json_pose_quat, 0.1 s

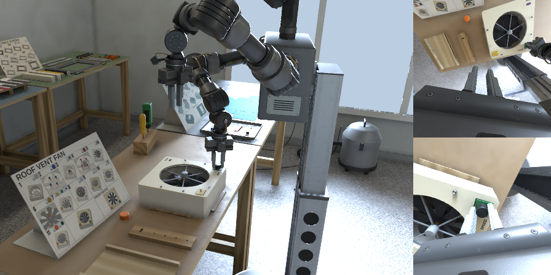R 281 41 110, 0 0 -100, -93 -36 -1, 25. L 403 315 454, 0 0 -100, -61 -79 0, 20. Base. Camera 114 1628 878, 13 -92 -38, -99 -15 3
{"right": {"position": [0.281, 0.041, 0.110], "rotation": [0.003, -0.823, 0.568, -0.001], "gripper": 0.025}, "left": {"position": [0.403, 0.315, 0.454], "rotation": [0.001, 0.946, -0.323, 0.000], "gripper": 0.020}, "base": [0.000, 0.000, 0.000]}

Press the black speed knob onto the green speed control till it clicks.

{"right": {"position": [0.281, 0.041, 0.099], "rotation": [0.001, -0.823, 0.569, 0.001], "gripper": 0.000}, "left": {"position": [0.404, 0.316, 0.454], "rotation": [0.002, 0.946, -0.323, 0.000]}}
